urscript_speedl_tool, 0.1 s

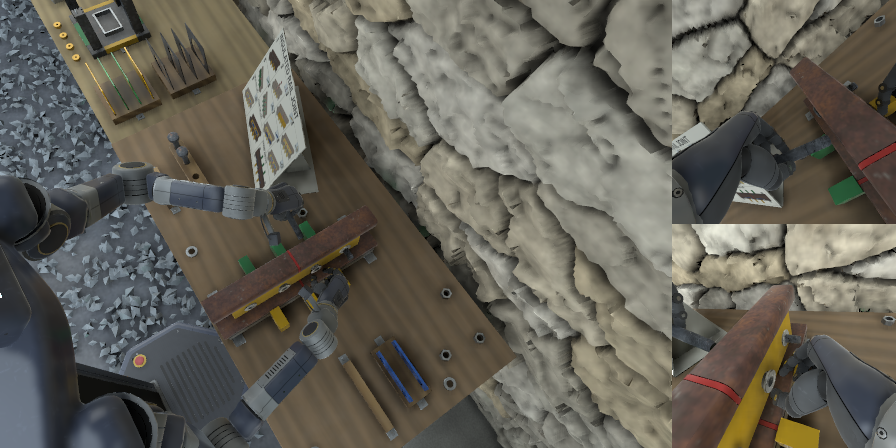R 36 1195 370, -40 71 59, 83 0 56, 10, tips 15 29 124, 15 65 125, 7 43 74, -10 40 66, -22 39 59. L -53 1107 505, -2 100 8, -84 2 -55, 3, tips 15 -35 124, 16 -60 125, 7 -45 62, -10 -43 56, -22 -42 51. Base. Camera 1286, 6 91 40, 100 -7 0

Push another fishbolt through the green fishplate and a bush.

speedl(in_tool([0.037, -0.004, 0.036, 0.00, 0.00, 0.00]), a=5) # right
rq_move(229) # right
set_thumb([0.000, 0.000, 0.000]) # right
set_index([0.000, 0.000, 0.000]) # right
set_middle([0.000, 0.000, 0.000]) # right
set_ring([0.000, 0.000, 0.000]) # right
set_little([0.000, 0.000, 0.000]) # right
speedl(in_tool([0.013, 0.001, 0.135, -0.02, 0.11, 0.00]), a=5) # left
rq_move(255) # left
set_thumb([0.000, 0.000, 0.000]) # left
set_index([0.000, 0.000, 0.000]) # left
set_middle([0.000, 0.000, 0.000]) # left
set_ring([0.000, 0.000, 0.000]) # left
set_little([0.000, 0.000, 0.000]) # left
set_base([0.000, 0.000, 0.00])
